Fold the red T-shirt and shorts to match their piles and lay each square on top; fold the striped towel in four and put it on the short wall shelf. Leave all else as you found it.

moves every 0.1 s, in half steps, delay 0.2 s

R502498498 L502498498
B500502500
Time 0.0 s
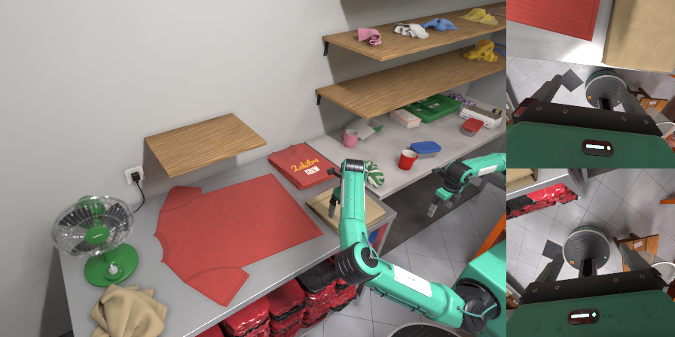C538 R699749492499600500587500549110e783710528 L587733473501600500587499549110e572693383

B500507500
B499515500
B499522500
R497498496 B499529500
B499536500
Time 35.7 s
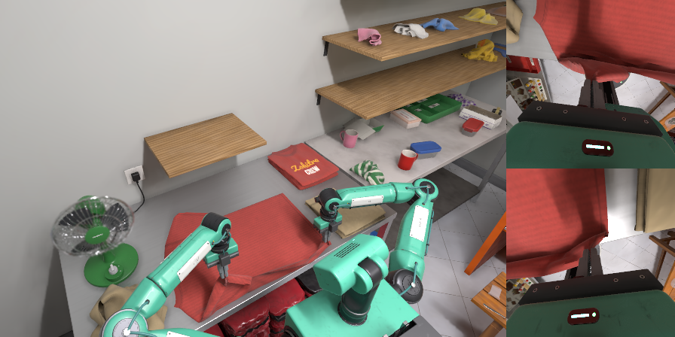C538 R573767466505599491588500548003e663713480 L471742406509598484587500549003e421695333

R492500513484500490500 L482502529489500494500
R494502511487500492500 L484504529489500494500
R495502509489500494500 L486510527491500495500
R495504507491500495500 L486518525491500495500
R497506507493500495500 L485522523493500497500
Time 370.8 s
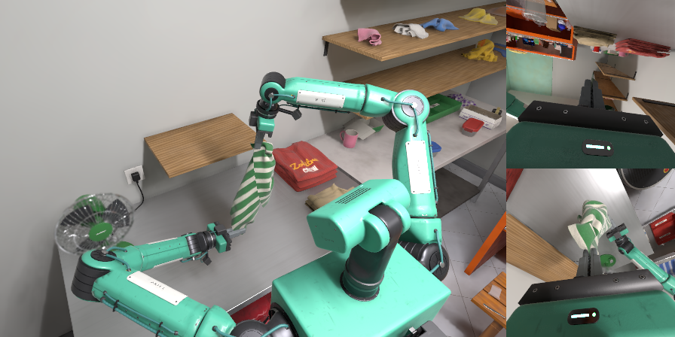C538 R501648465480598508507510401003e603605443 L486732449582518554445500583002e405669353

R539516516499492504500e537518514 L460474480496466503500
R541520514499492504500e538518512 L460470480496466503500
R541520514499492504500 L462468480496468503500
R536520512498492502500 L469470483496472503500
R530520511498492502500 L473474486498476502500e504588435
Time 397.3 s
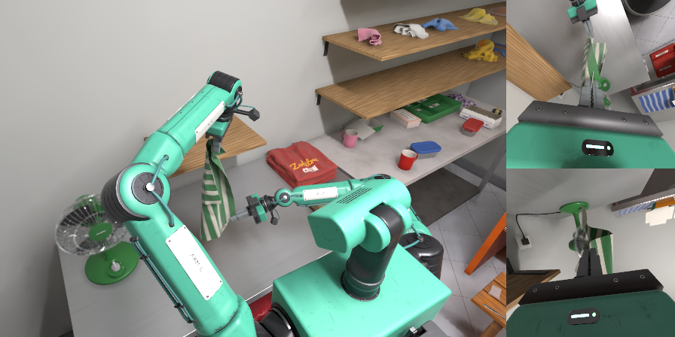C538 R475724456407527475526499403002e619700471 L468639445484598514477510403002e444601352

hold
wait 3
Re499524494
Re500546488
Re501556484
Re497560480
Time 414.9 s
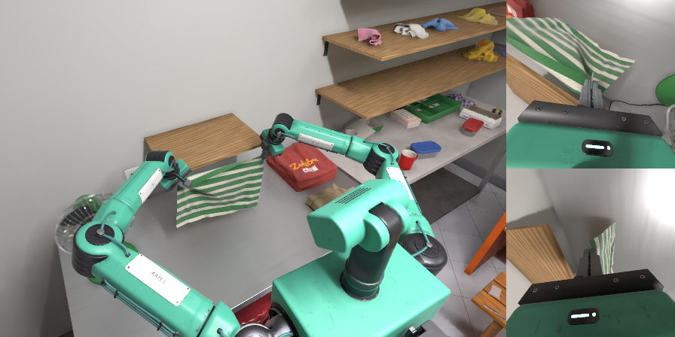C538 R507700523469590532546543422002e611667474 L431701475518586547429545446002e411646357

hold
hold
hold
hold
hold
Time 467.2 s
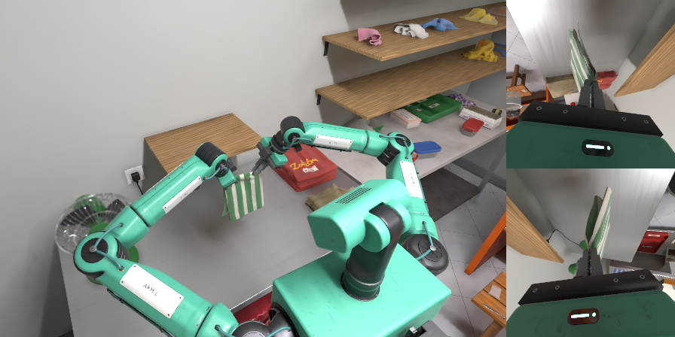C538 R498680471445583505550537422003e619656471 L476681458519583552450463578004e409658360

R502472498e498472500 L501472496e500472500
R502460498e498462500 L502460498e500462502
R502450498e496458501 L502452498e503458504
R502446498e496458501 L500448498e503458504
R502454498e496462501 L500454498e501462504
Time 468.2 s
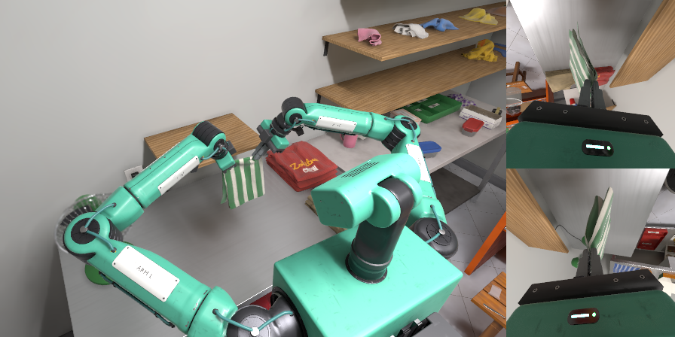C538 R498662471445583505550537422003e619638471 L476663458520583552450463578004e410640360

R502458498e496462501 L502458498e501462504
R502458498e496462501 L502460498e501462504
R502458498e496462501 L502458498e501462504
R502458498e496462501 L502456498e501462504
R502458498e496462501 L502458498e501462504
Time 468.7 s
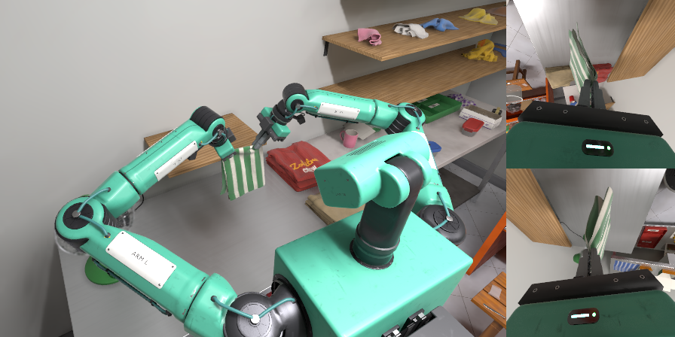C538 R498650471445583505550537422003e619625471 L476650458520583552450463578004e410627360

R502458498e496462501 L501458496e500462502
R502464498e496464501 L501464496e500466502
R501474496e498472502 L502474498e498472502
R501486496e496486503 L502488498
hold
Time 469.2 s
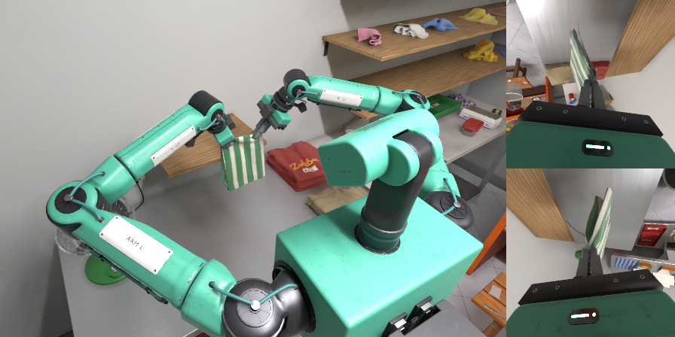C538 R498640471445583505550537422003e619616471 L476641458520583552450463578004e410618359

hold
L500496498
hold
hold
B503500500
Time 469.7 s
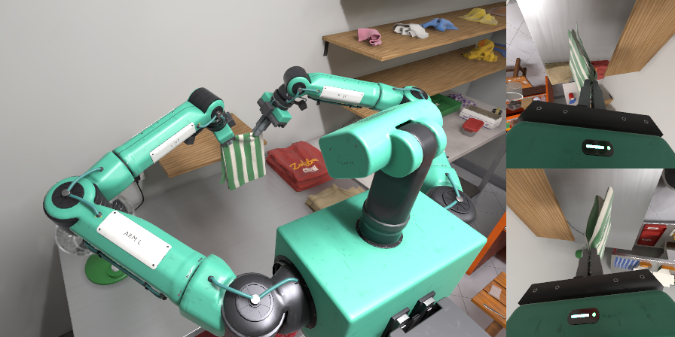C538 R498639471445583505550537422003e619614471 L476640458520583552450463578004e409616359

B512499501
B523498502
B533497503
B539497503
B540496503
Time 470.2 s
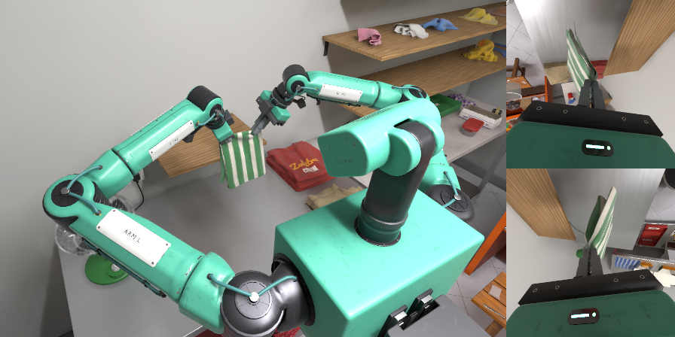C538 R495638476445583505550538422003e614614480 L473639463519583553450462578004e406616367

B536497503
B528498503
R508490485 B516499501
hold
hold
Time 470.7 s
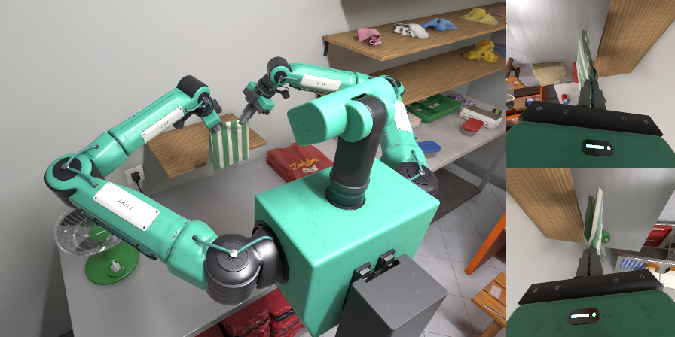C538 R486640494445583504551537422003e607614494 L464640480519583552449463578004e399616379

hold
hold
hold
hold
hold
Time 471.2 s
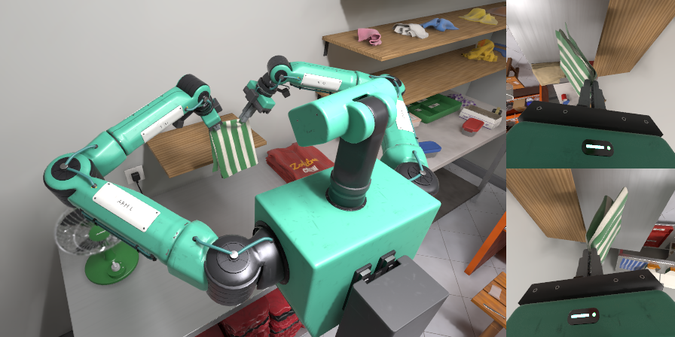C538 R486638493445583504551538423003e607614495 L464639479519583553449462577004e399616380

hold
hold
hold
hold
hold
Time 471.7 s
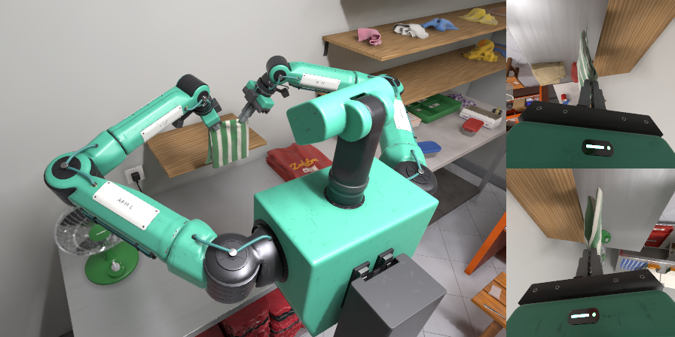C538 R486639493445583504551537422003e607614495 L464639480519583552449463578004e399616380

hold
hold
hold
hold
hold
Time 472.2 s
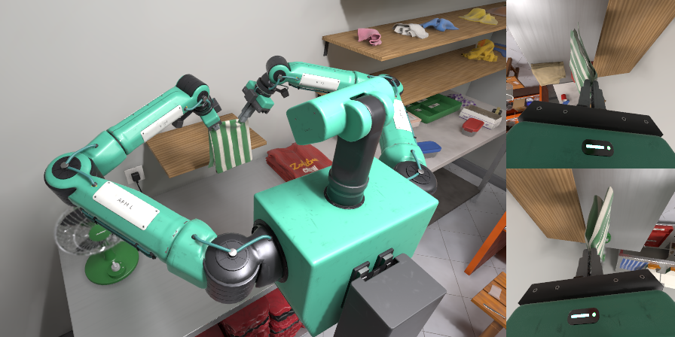C538 R485639494445583504551537422003e606614495 L464640480519583552449463578004e399616381

hold
hold
hold
hold
hold
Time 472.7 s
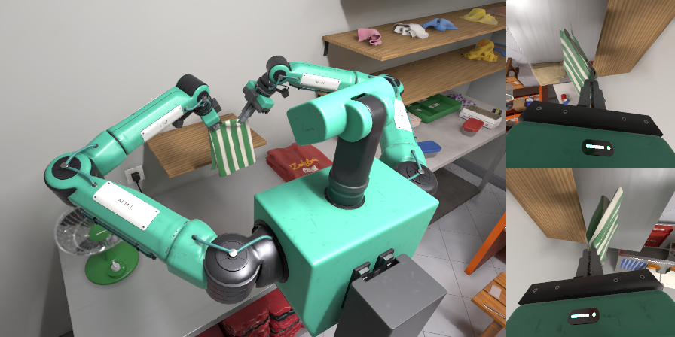C538 R486639494445583504551537422003e607614495 L464640480519583552449463578004e399616380

hold
hold
hold
hold
hold
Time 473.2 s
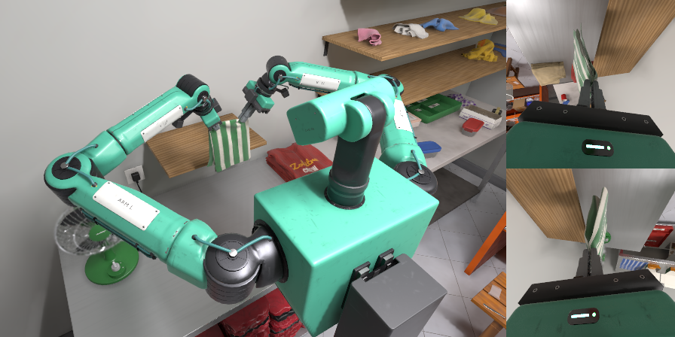C538 R486639494445583504551537422003e607614495 L464639480519583552449463578004e399616380

hold
hold
hold
hold
hold
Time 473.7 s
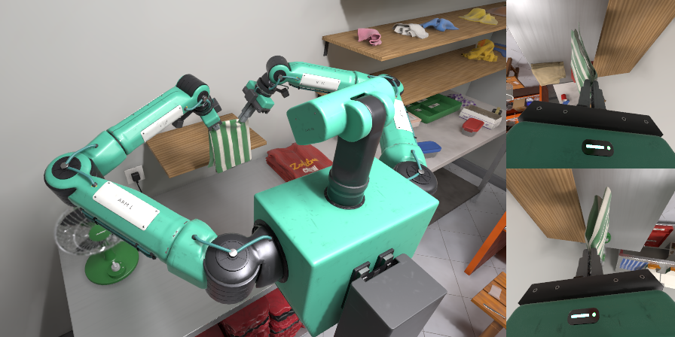C538 R486639494445583504551537422003e607614495 L464639480519583552449463578004e399616381

hold
hold
hold
hold
hold
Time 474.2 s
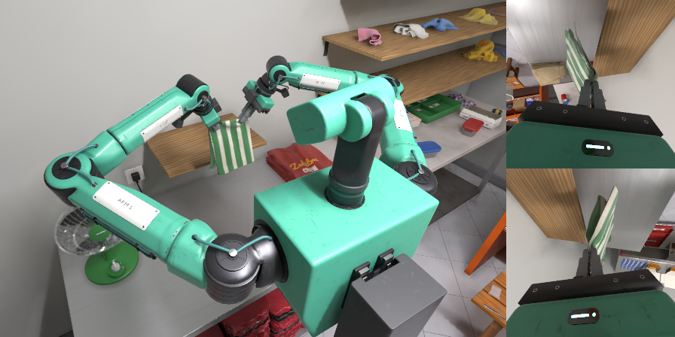C538 R486639494445583504551537422003e607614495 L464639480519583552449463578004e399616381

hold
hold
hold
hold
hold
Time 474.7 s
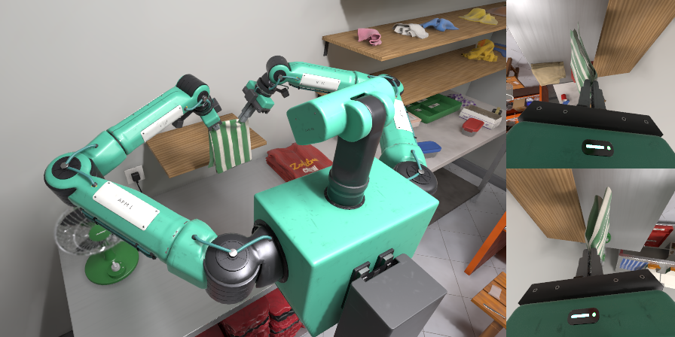C538 R486639494445583504551537422003e607614495 L464639480519583552449463578004e399616380

hold
hold
hold
hold
hold
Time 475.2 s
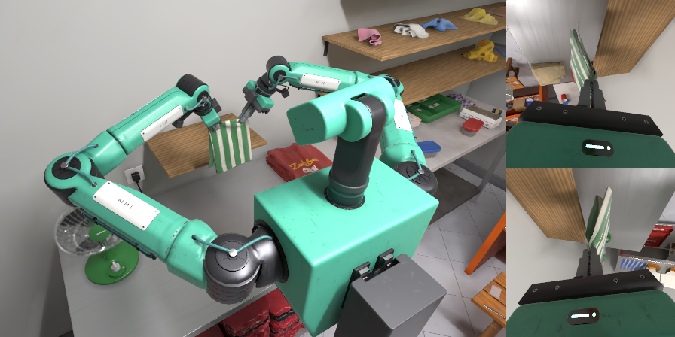C538 R486639494445583504551537422003e607614495 L464639480519583552449463578004e399616380

hold
hold
hold
hold
hold
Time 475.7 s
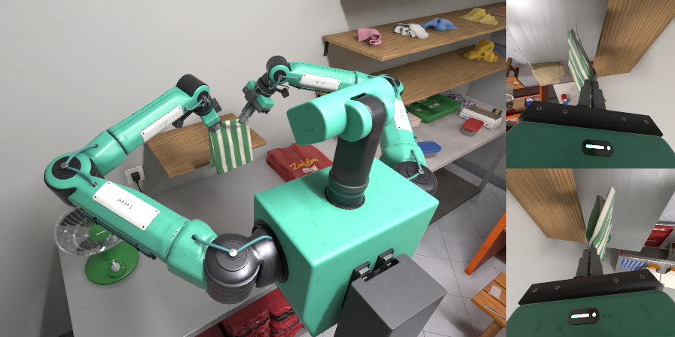C538 R486639494445583504551537422003e607614495 L464639480519583552449463578004e399616380

hold
hold
hold
hold
hold
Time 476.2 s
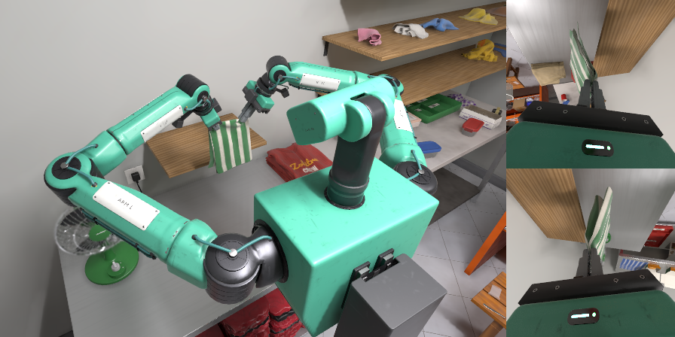C538 R486639494445583504551537422003e607614495 L464639480519583552449463578004e399616380

R498498502 L498498502
R483494531507500505500 L485494531507500505500
R466490562514502510500 L468490562514502510500
R458490580516502512500 L458492580516502512500
R457492582518502511500 L457492582518500509500
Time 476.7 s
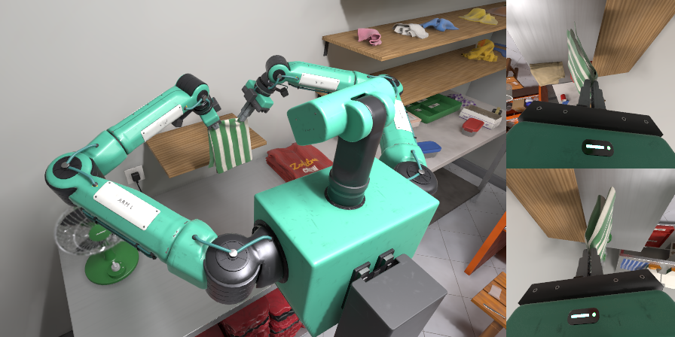C538 R484638496444583505550539423003e605615495 L463639483518582554450461577004e399616382

R456490580518502511500 L458492580518500509500
R458490576518502509500 L458490576518500511500
R459492574516502510500e460504501 L459492574516500512500
R459494572516500512500 L459494574516500512500e522504535
R459494572516500512500 L459496572516500510500
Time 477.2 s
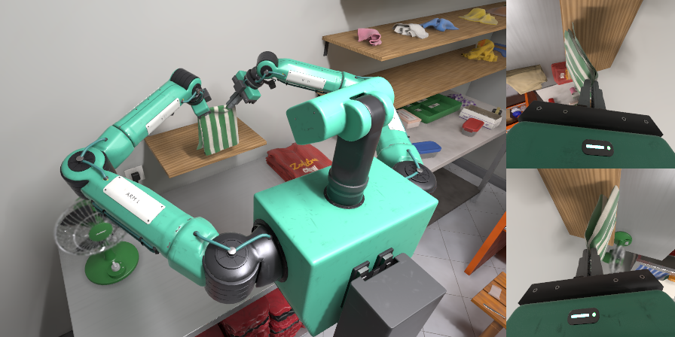C538 R471636520436575519545556430003e595617496 L450637507510575566455444570004e404619391

R459498570516500510500 L459496570516500510500
R458500568514502510500 L458500568515500508500
R456500568514502510500 L456500568513500508500
R456500566513500508500 L456500566513500508500
R456500564516500510500 L458498566516500510500
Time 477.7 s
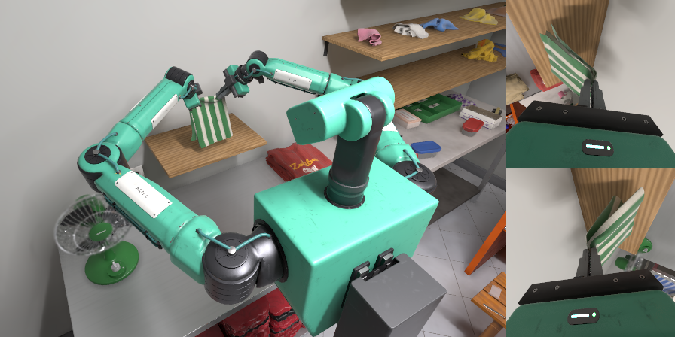C538 R461636538431567527540566437003e586619496 L439637524505567574460434563004e408620397

R456500564516500512500 L458498566518500511500
R460500563518502511500 L460500563518498511500
R466500552514502510500 L468500552513498508500
R474498539511500506500 L476500538511500506500
R480498530509500505500 L481500531509500505500
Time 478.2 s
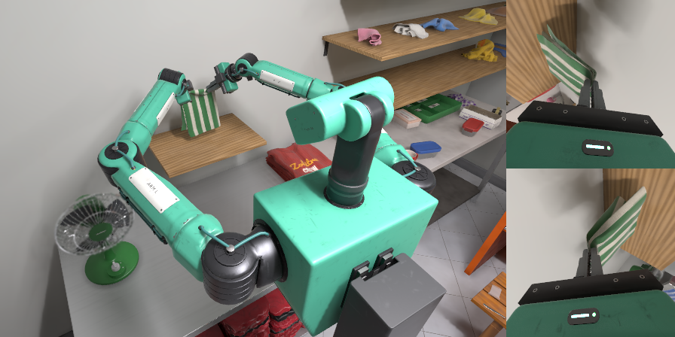C538 R448637558425556536534578447003e569625494 L426638544499557582467422553003e417625408

R480500528509500505500 L480500530509500505500
R480502530509500507500 L482500529509500505500
R480504530507502507500 L480504530509498505500
R480504530509502507500 L480504530509498507500
R484504527511500506500 L482504527511500506500
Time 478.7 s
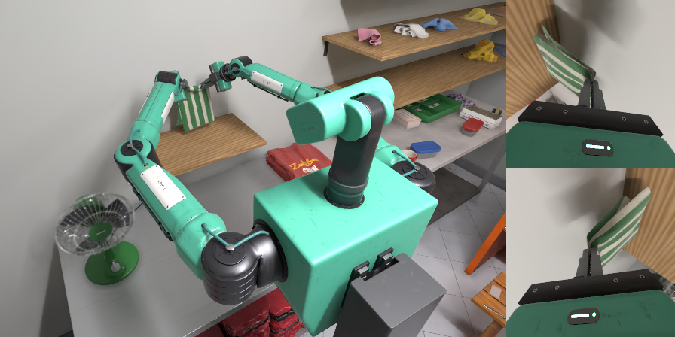C538 R442638567423551539530583453003e559627491 L421639553498551586470418548003e422627413

R492502513509500505500 L490502514509500505500
L500500500
R507496493
hold
hold
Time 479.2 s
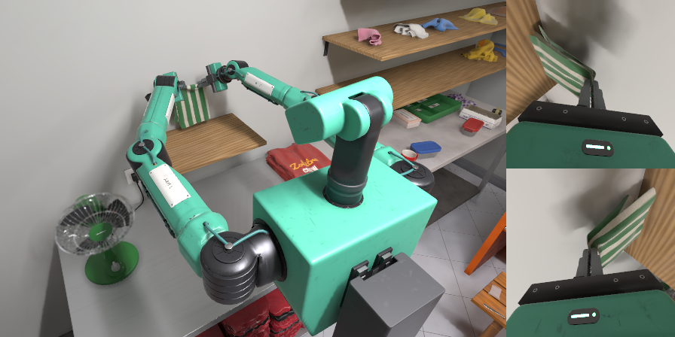C538 R437640574421545542527587458003e549629487 L416641560495545589473413542003e427630418

hold
R505498491
R508498489
hold
hold
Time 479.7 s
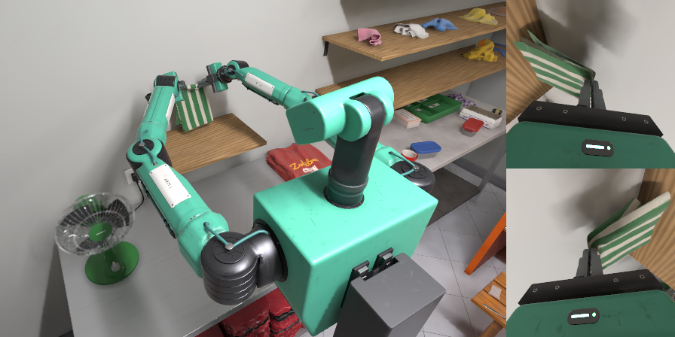C538 R438640573421545542527587458003e551629487 L416641559495545589473413542003e427630418

hold
hold
hold
hold
R505496493
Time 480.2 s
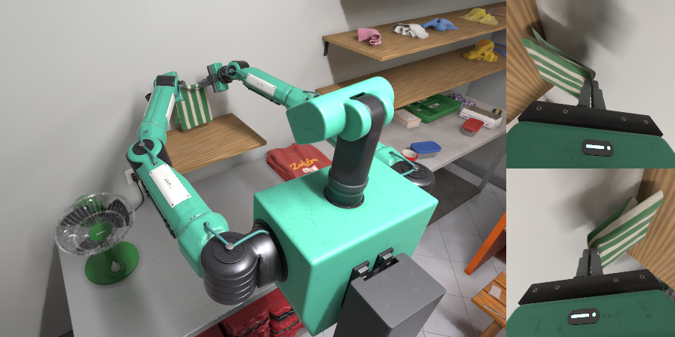C538 R438640573421545542527587458003e551629487 L416641559495545589473413542003e427630418

hold
hold
hold
hold
hold
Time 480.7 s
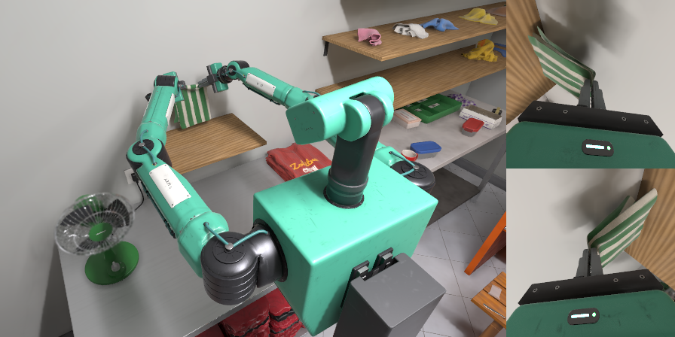C538 R438639573421545542527587458003e551629487 L417641559495545589473413542003e427630418

hold
hold
hold
R508512489500500500500 L507512491500500500500
R511528482 L510528484
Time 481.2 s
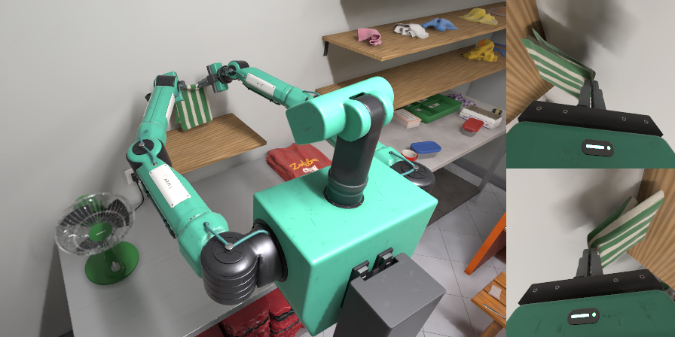C538 R438639573421545542527587458003e551629487 L416641559495545589473413542003e427630418

R517536477498500498500 L513536478498500498500
R520534472 L518534473
R524530464498500498500 L522532464498500498500
R529528457498500498500 L529530457498500498500
R531528452498500498500 L531528452498502498500
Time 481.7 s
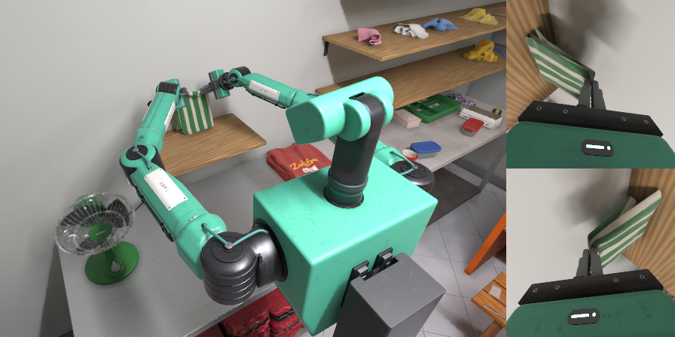C538 R441648569422546542528586456003e563634493 L419649555496546589472414543003e420633412

R529530453 L529530453498502498500
R527532455496498499500 L527532455496500499500
R527534457 L525534457495500497500
R527536457496500499500 L526534459
R525536457497500496500 L528534459498500498500
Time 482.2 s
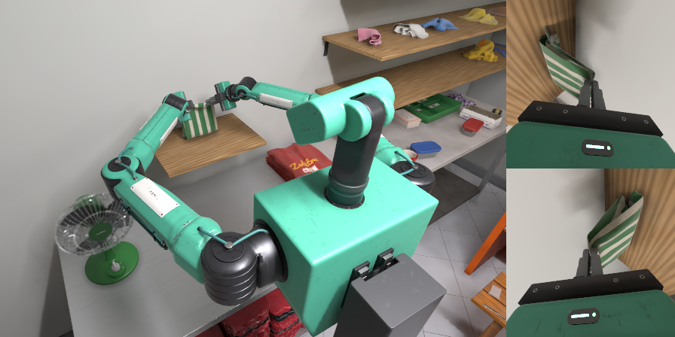C538 R447655558422548541529584455003e575635496 L426656545496548587471416545003e413636405

R526534459497500496500 L526534459496500499500e487512484
R524532462 L524534462e490514487
R524534464498500498500 L522534464498500498500e489516484
R522536464496500499500 L522536464498500498500
R521536464496500499500 L521536464498502498500
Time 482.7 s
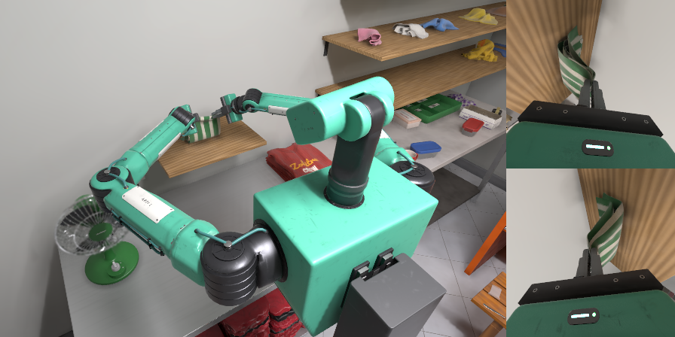C538 R454666547423551539530583452003e587639498 L433667534497551586470418548003e407641397

R521536466498500498500 L521536466498502498500
R519536469498500498500 L519534469498500498500
R518534471498500498500e508510501 L520534472496500499500
R516532473498500498500e508512499 L516532475496500499500
R516532473498500498500e508516499 L516534475
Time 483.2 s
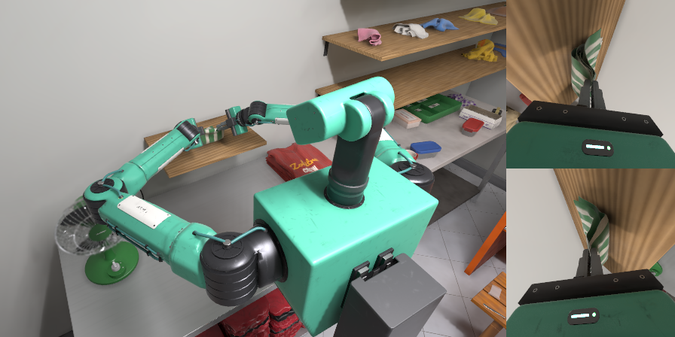C538 R459675540424553538531581450003e592643498 L437676526498553585468419550003e404645393

R516532475498500498500e508518499 L514532475498500498500
R514532475498500498500 L514532475
R513524480 L513522480498500498500
R511522480 L511522482
R510518484 L510520484
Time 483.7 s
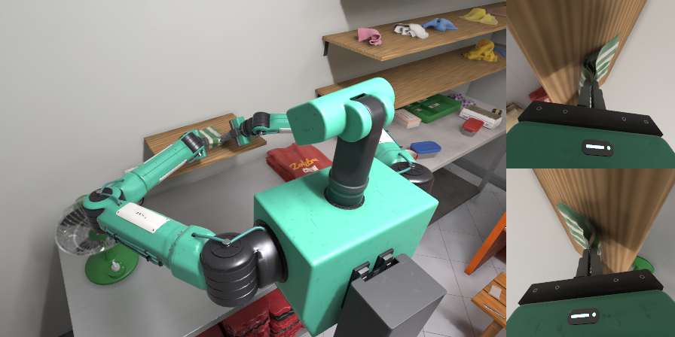C538 R463685533425555537533579448003e597648498 L442686520499555583467421552003e403651390

R510518484 L510518484
L506510489
R503502495
hold
hold
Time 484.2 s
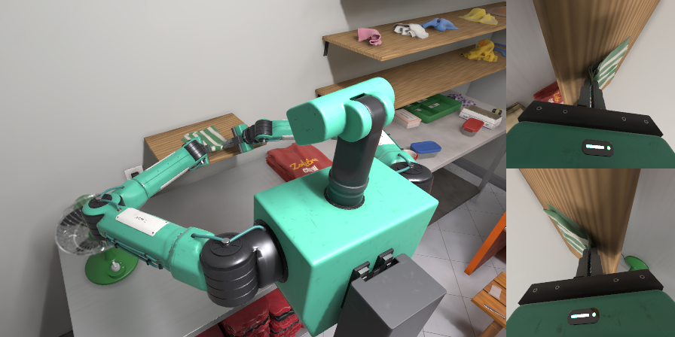C538 R465690530425555537533579448003e599651497 L443691517499556583467421552003e402654388

hold
hold
R498496500
hold
R498498500
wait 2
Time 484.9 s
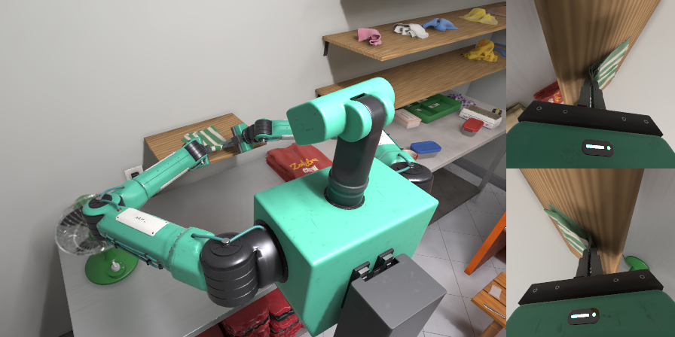C538 R465690531425555537533579448003e598651497 L443691517499556583467421552003e402654388

L502498498
R503500495 L502500498
R503506495 L503506495
R503508495 L503508495
R501504496 L501504496
hold
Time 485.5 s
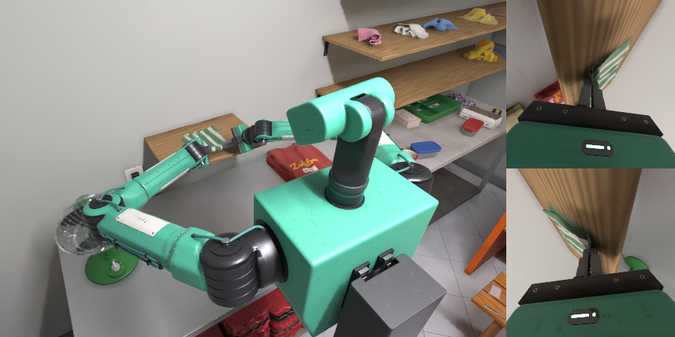C538 R465691531425555537533579448003e598652497 L444692517499556583467421552003e403655388

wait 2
R500496500500500500510 L500496500500500500510
R500494500500500500513 L500494502500500500512
R500492500 L500492500
R501498496500500500505 L500494498500500500505
R503496493 L503494493
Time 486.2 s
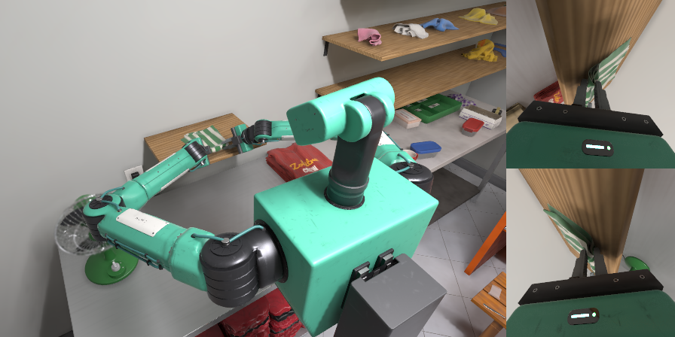C538 R465690531425555537533579448016e598651497 L443692517499556583467421552015e403654389

R508498487 L506496489
R513498480 L511496482
R514496475498500498503 L515494477500500500503
R518492471 L518492473e495494493
R519486467498498498503 L519486469498500498500
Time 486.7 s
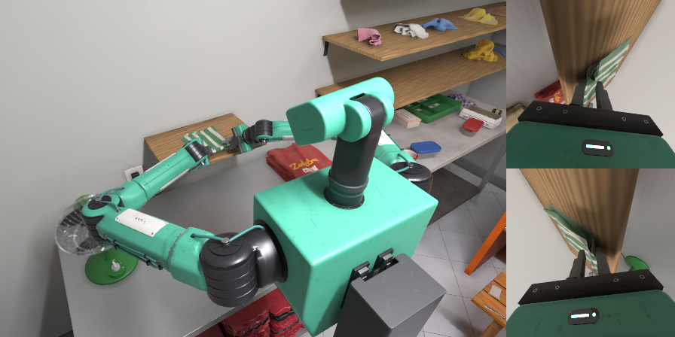C538 R466689529425555537532579448023e600651497 L445691515499556583467421552023e402655387

R521476466493500495500 L521476466493500495500
R522466464491500493500 L522466464491500493505
R521456464491500493500 L522456464491500493500
R521456468491500493500e507462503 L521454466491500495500
R513470480 L513470480493500497500
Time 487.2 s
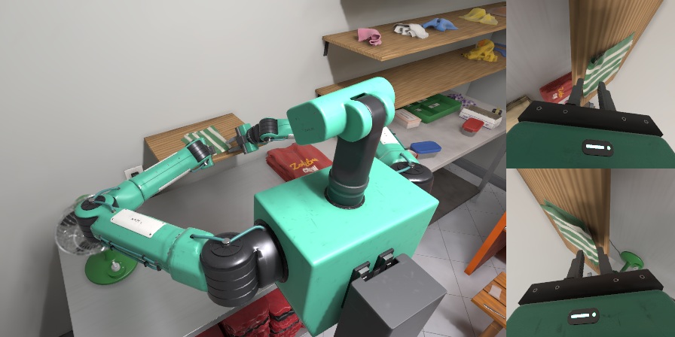C538 R471684520427560533535575444026e605647497 L450685507501559580464425556028e399650384

R505488491498500498503 L505488493
L500498500
hold
hold
hold
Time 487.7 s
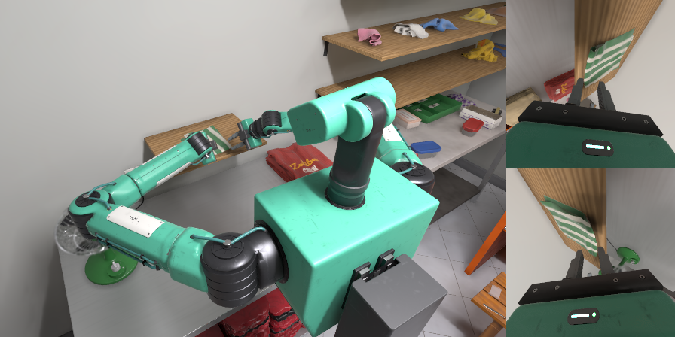C538 R473679517429562531537572441029e606643498 L452680504502562578463428559028e399647384

hold
hold
hold
hold
hold
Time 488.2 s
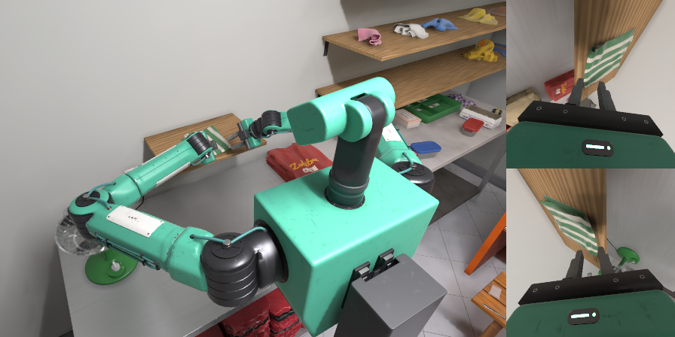C538 R473679517429562532537572441029e606643497 L452680503502562578463428559028e399647384

R524488486496500499505 L501488471496500499505
R547478476491500495510 L500478447491500495511
R558472472491500493500 L500472435491500493500
R558474470491498493506 L502476435491500493505
R554476473489500494500 L500478437489500494500e482476462
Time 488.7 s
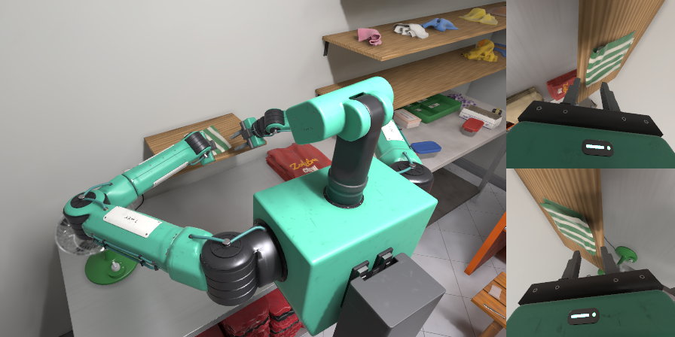C538 R480676515430565529539569438039e613640497 L452677497504565576461431561039e396644378

R553476477489500494505 L499478441489500494506
R553476475491500493500 L499476441489500494500
R551478476491500493500 L499478443491500493500
R534484482 L500484464
L502494486
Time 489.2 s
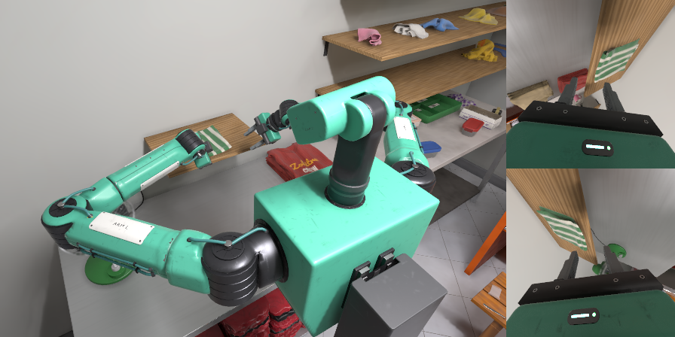C538 R494670508434571523542561433050e625636494 L451671481508572569457440567050e391639368

L500500498498500500500
hold
hold
hold
B493500500
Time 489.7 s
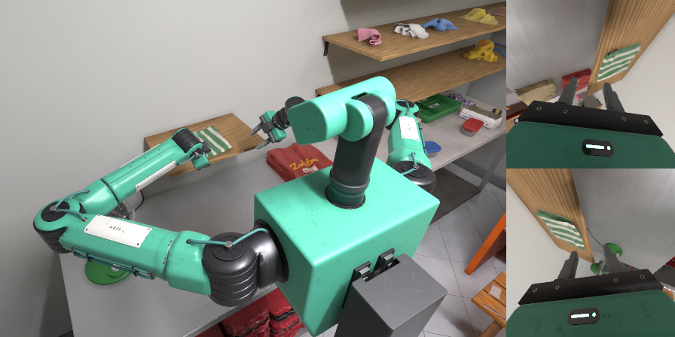C538 R497669507435572522543559432050e626635494 L451670478509573568456441568050e391638367

B481500500
R505496491500500500500 B467500500
B456500500
B447500500
R503494493 B441499500
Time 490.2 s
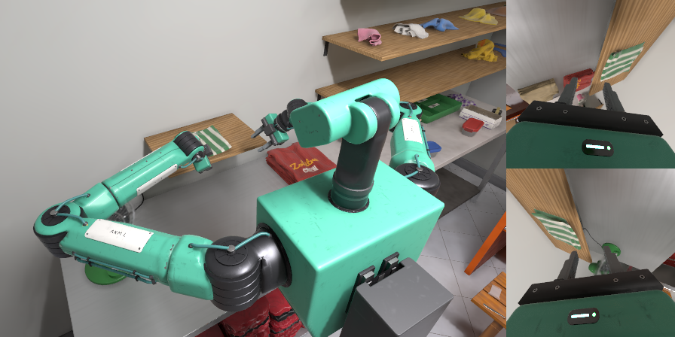C538 R501670499435573521543559431050e633635482 L456671470509573568456442568050e397638355

B438499500
B438500500
B443500500
B450500501
B459500501
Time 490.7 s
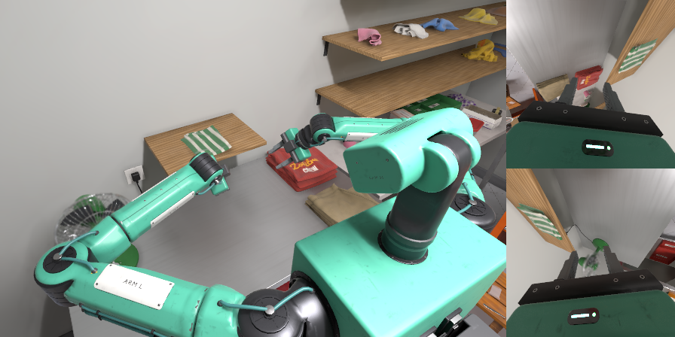C538 R518669470435573521543559432050e648635455 L472670441508573568456441568050e413638328

B471500500
B485500500
L499502504
hold
hold
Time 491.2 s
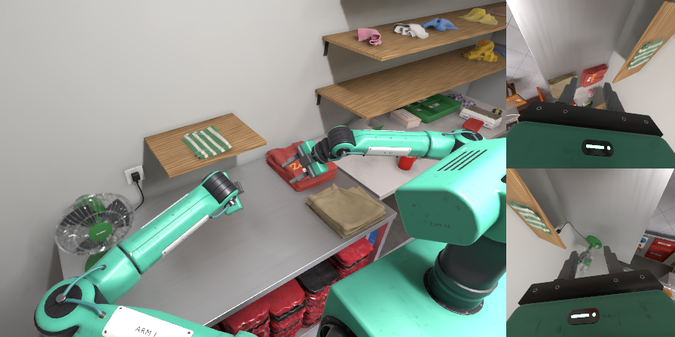C538 R525669455434572522543559432050e654635444 L480670426508572568456441568050e419638317

hold
hold
hold
hold
hold
